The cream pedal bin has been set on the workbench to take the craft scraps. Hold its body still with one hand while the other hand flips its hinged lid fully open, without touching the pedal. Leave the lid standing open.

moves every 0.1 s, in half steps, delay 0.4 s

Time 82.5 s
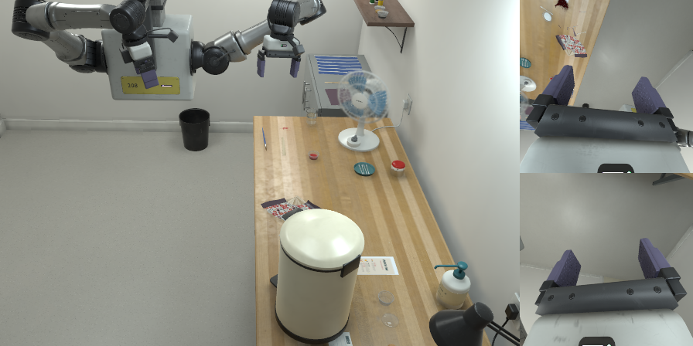C537 R430663575517598504540497408094e347632602 L523668597492599486404488474094e552643679

hold
B502500502
B506500509
B513500518
B520499528
B526499537
B533498545
B539496553
B545494560
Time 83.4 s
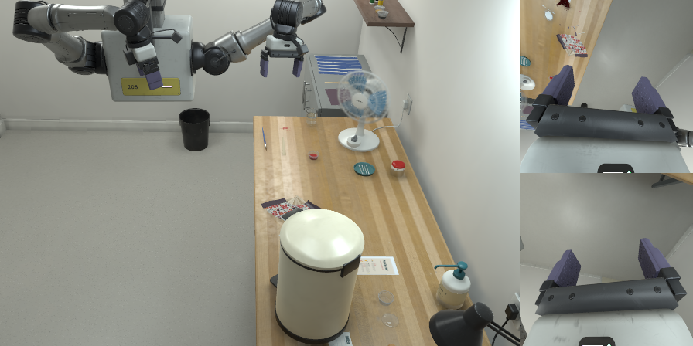C537 R436663572517598505544497410094e351632594 L527668597493599485405488470094e552643681

B550492566
B555489572
B558484576
B560480579
B561476582
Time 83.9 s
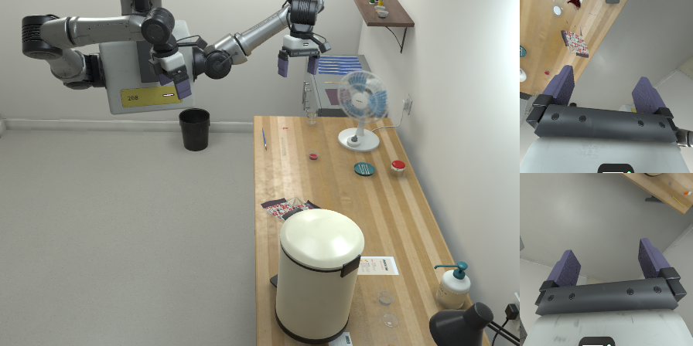C537 R455663559516598508559497420094e365632570 L540668600495599484412488454094e550643686

B561471583
B560467584
B557465583
B553462581
B548460578
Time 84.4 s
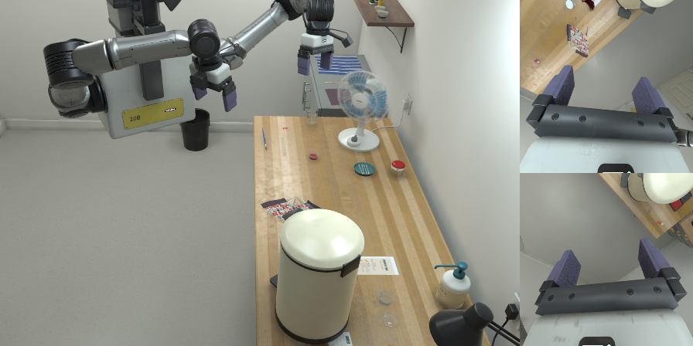C537 R483663542513598512580497440094e394632528 L553668606500599483429488430094e539643692

B543460574
B538462569
B532464563
B526466557
B521470549
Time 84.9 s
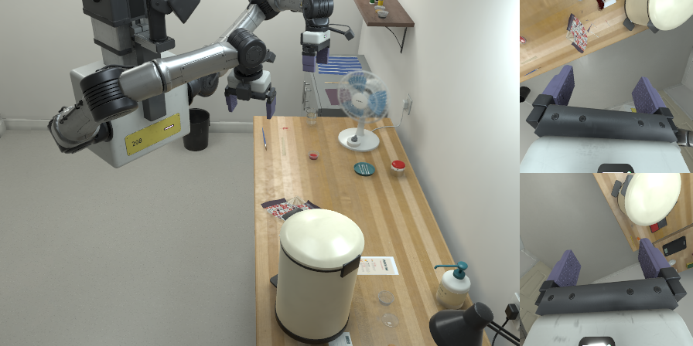C537 R508663531508598515595497469094e433632487 L553668615505599484455488411094e511643691

B516475541
B512480533
B508485524
B505491514
hold
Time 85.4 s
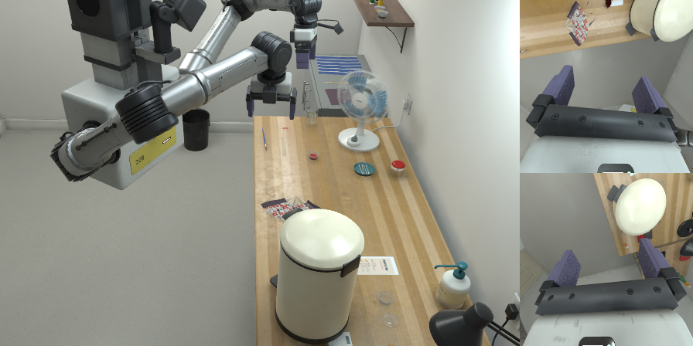C537 R518663530505598517599497489094e453632471 L546668620509599486474488404094e489643687

hold
hold
hold
R500504497 L501502499499500499460
R500526489506502497500 L502516490493506496460
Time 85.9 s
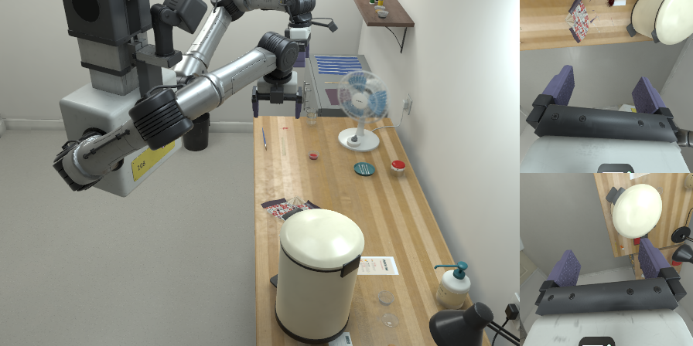C537 R520663530504598517600497494094e458632468 L543668622509599486479488403094e484643685

R502552476513506496500 L505536479488512490460
R504576463517510495500 L508558468482518484460
R504592455520512492500 L511576459478520479460
R502600449523512489500e476560419 L511588456478520477460
R500598448524512491500e471562423 L510590455481518474460
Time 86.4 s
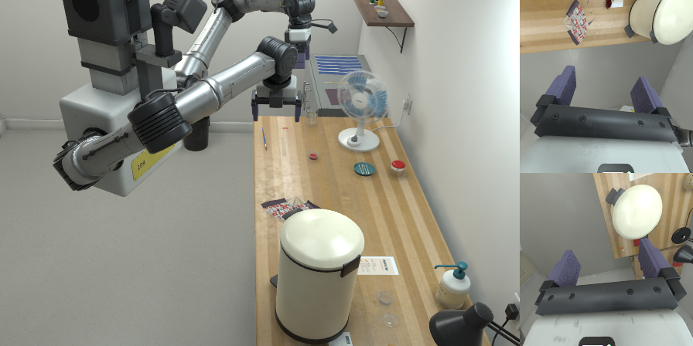C537 R520666528506598520600496492094e458633466 L544671621511598483476486404084e484644686

R500592450523512492500 L510588458484516474460
R500588453520512492500 L510582461487516477460
R499582458520510492500 L507578461488514478465e514570503
R498576460519510494500 L505574462489512480500e497520506
R500572462517510492500 L505572468491512478500
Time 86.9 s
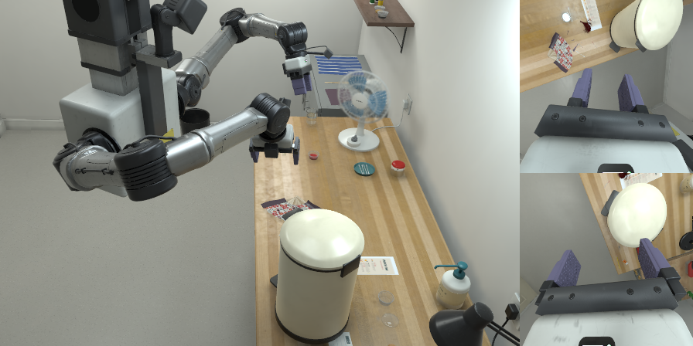C537 R521691516516591537598491480094e453647447 L546692610526589463456477413039e490666693

R500580456519512491500 L504582463489512477500
R497592453524512491500 L501592458487512474500
R497598453526512490500 L496596452488512473500
R500598453526514490500e457584466 L492596450488512473500
R501596455526516490500 L486596447488512473500
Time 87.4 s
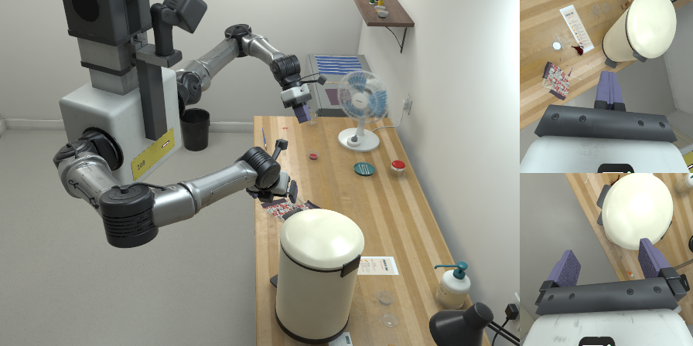C537 R521712505527582551594489469094e445664432 L548713600537578450441479422000e493681695

R504596458526516490500 L481592444487510471500
R504598463526516490500 L472586441487508471500
R507596469526516490500 L467580441488506473500e481648471
R509584478524514491500 L462566445489504477500e452666463
R510568485523512492500 L463550455491502481500e415680453
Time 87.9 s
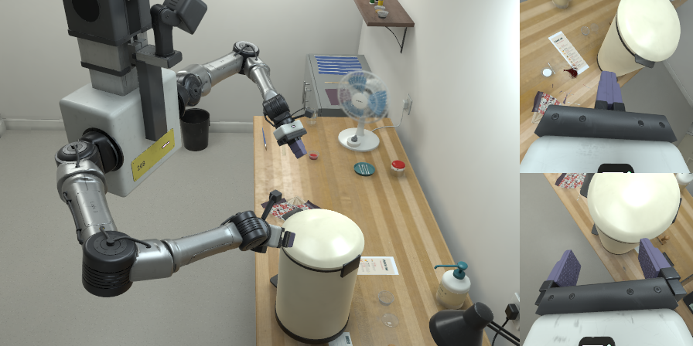C537 R521740491543563565587490453094e432693421 L545741585549559436427488433000e498703691

R510560490520512492500 L465540459491500484500e383682437
R511560495519512494500 L462538459491500484500e364672416
R514558498519512494500 L456534456491498484500e352648398
R517556501517510495500 L457528458492498486500e358616395
R516548502514510495500 L462518465492498488500e380578407
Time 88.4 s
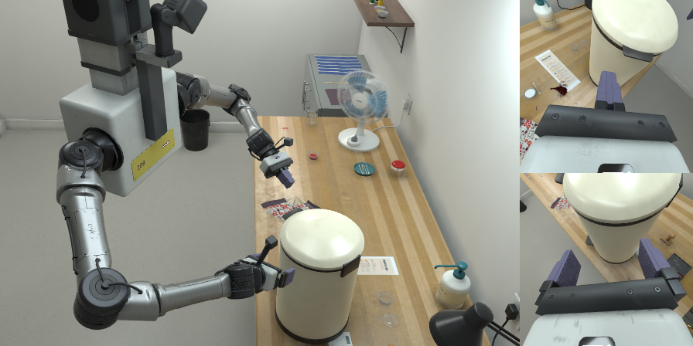C537 R523761486555544570580494440094e425718423 L536757571556542429423496436000e482747680

R513532505511508495500 L473510474495498491500e414546432
R506516503 L485504487e459520465
Le488506490
R503498500
hold
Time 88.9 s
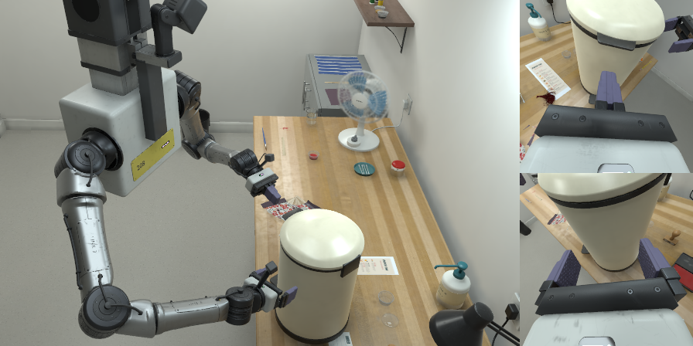C537 R526774485563532570575499433094e423734429 L526763562561530427424500436000e453772660

hold
R516510518 L516508479e501516466
R533520535500502500500 L531518460e502530429
R543526542 L541522448e501536411
R541526541500504500500 L538520450500502500500e503530410
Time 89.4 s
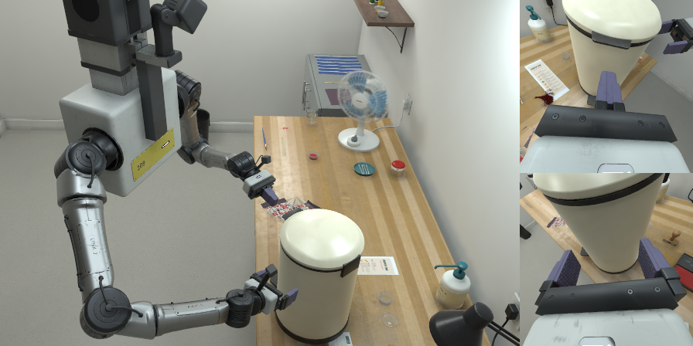C537 R527775486564531570574500433094e422737431 L525764561562529427424500435000e447775655

R533520535 L531514460e500522424
R525512526 L522506471e498514442
R515506516 L515500481e501508460
R510500510 L510498488
R505500509 L506498495
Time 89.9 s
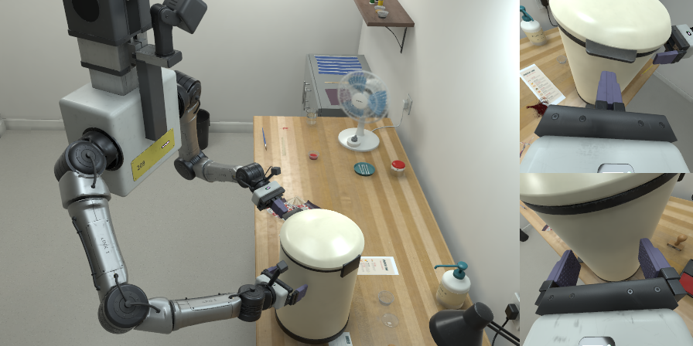C537 R536781495565531569573500431094e431741437 L533768550561529427423500436000e448781638

R505498509
hold
hold
hold
hold
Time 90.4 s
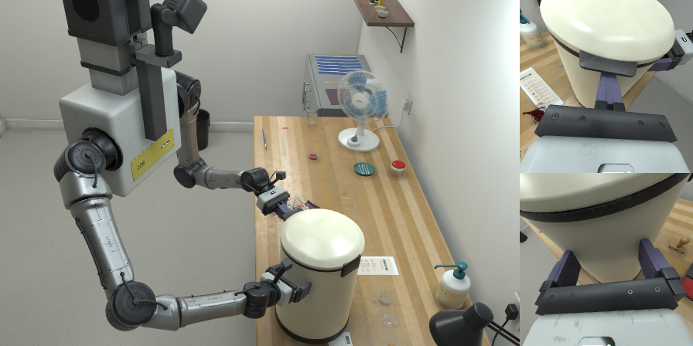C537 R538782497566531569572500431094e434743440 L536768546561529427423500436000e449783629

hold
L501500504
hold
hold
hold
L504484504
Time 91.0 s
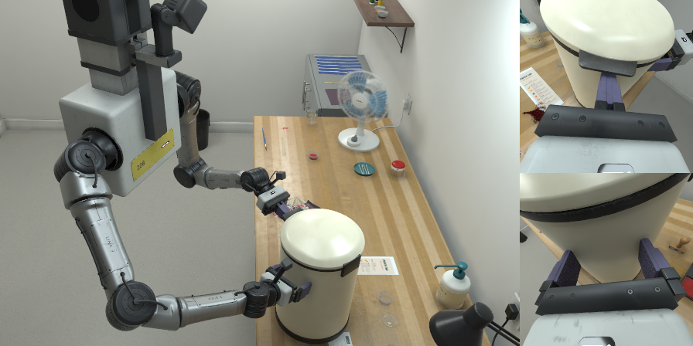C537 R538782497566531569572500431094e435743440 L536768546561529427423500436000e449783629

L507466504501502501500
L507442502503502503500
R505498506 L507424496505500506500
L510410488508500506500
L516400482510500507500
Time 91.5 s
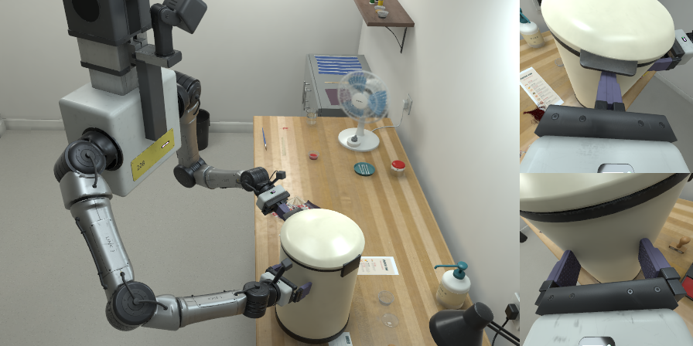C537 R538782497566531569572500431094e435743440 L536766547561529427423500436000e450783629

L521396475510500507500
L525400468510500507500
L530404461510500507500
L535408456510498507500
L540414449510500507500e617434432
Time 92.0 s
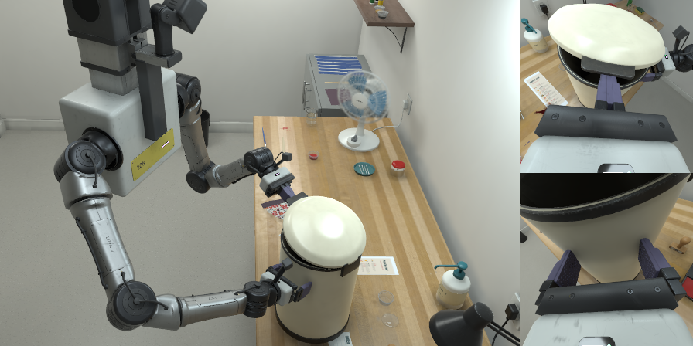C537 R538782498566531569572500431094e435743440 L538747545559537428423500437000e464783619

L543420443508500509500e626418464
L547428439510500507500e626404488
L550434437510500507500e616396495
R504500504 L555442432510500507500e601392493
L556450428508500509500e587388490
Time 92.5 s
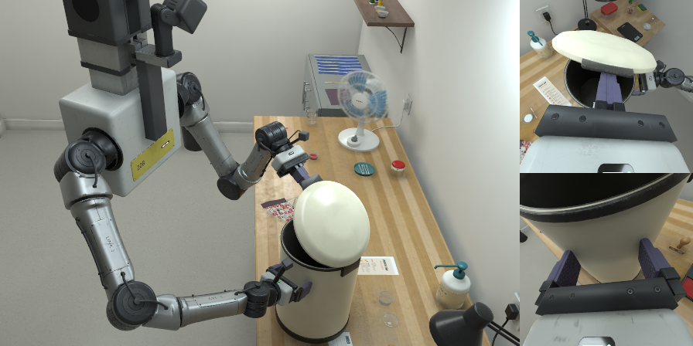C537 R538782498566531569573500431094e435743440 L546722534556547432423500436000e495771598

L560460424508500509500e564398475
L559468423510500507500e546408462
L556478425508500506500e532418459
L550484434505500506500e517434457
L541494445504500504500
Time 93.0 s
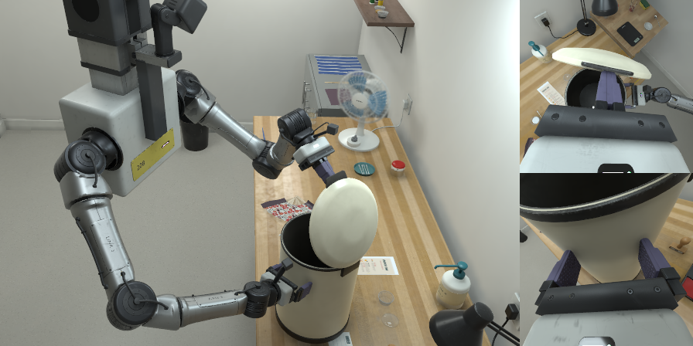C537 R538782498565531569573500431094e435743440 L561705514552558438423500436000e527738593

L530500456504502504500
L522502471
L515500481501500501500
L507502490
hold
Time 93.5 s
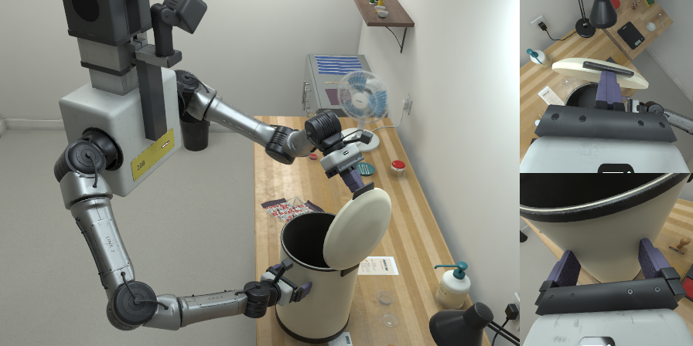C537 R538782498565531569573500431094e435743440 L574700498549565442424500435000e531723584

hold
hold
R505498506
hold
L501500499
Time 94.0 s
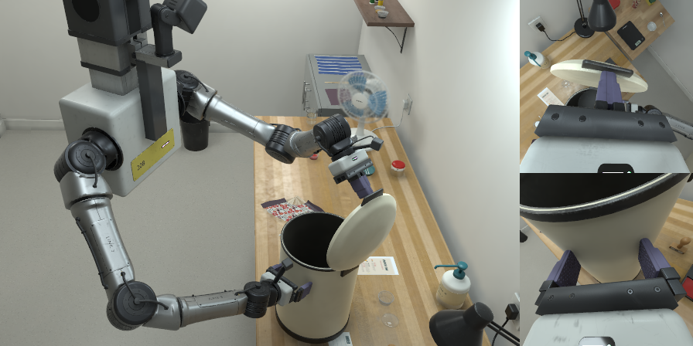C537 R538782498565531569573500431094e435743440 L577700493548567443424500435000e531719580

hold
hold
hold
R496498498 L485498519500500500540
R486496488 L468496541500500500540
R467492468 L450490561500500500540
